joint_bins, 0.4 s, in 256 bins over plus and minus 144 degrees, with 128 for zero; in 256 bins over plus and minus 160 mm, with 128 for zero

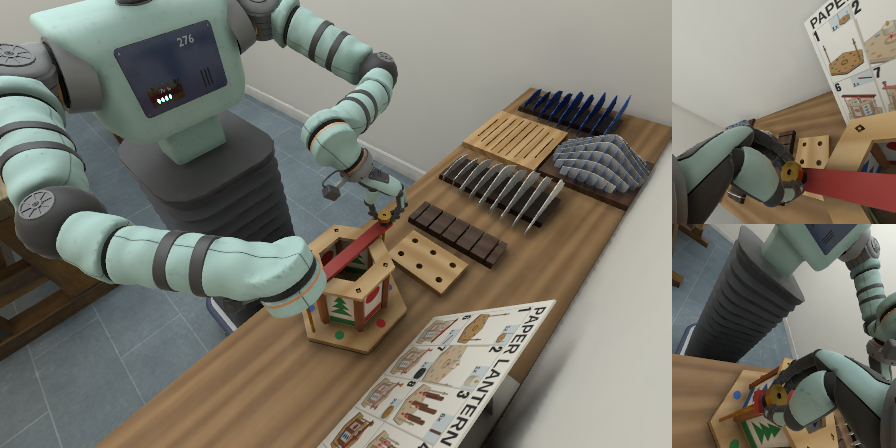R joints 74 29 -64 53 150 -113 -66, 503 -83 204, 1 2 -100, -74 67 1, 20, tips 12 22 104, 20 55 105, 5 54 105. L joints 61 34 -59 100 89 -144 164, 503 137 205, 0 1 -100, -71 -70 0, 20, tips 12 -22 104, 20 -56 105, 6 -54 105. Torso joints 329. Base. Camera 785 -234 689, -51 44 -74, 70 71 -7

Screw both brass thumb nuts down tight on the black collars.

121 141 128 152 106 164 158 18 128 128 128 128 128 128 128 128 128 122 139 132 136 109 169 69 17 128 128 128 128 128 128 128 128 128 128 128 128 128
